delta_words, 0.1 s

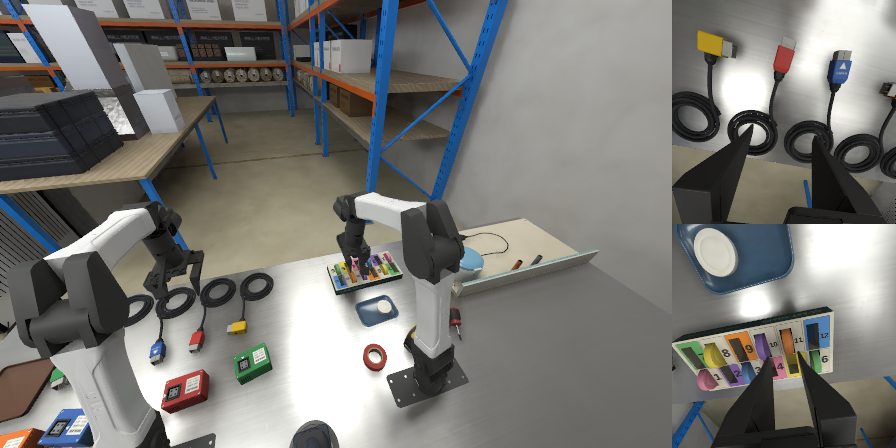R 66 578 499, -3 99 11, -96 0 -29, 34. L -432 546 373, 1 100 -3, -96 0 -29, 75. Camera 658, 0 62 79, 100 0 0

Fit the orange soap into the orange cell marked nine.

R left 4 down 6 near 2 tipaway 1
